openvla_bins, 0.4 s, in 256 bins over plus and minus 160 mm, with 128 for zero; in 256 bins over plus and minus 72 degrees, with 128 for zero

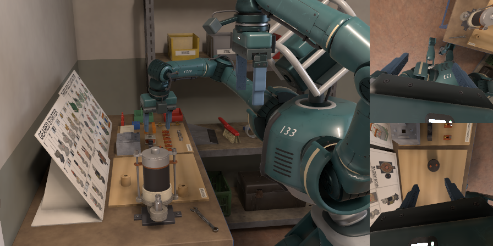R -94 12 1428, -8 84 54, 94 -12 33, 64. L 129 -64 848, 1 95 32, -14 -32 94, 110. Base. Camera 625, -1 -95 -32

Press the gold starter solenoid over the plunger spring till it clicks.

126 157 172 128 122 126 149 128 128 128 128 128 128 255 128 128 128
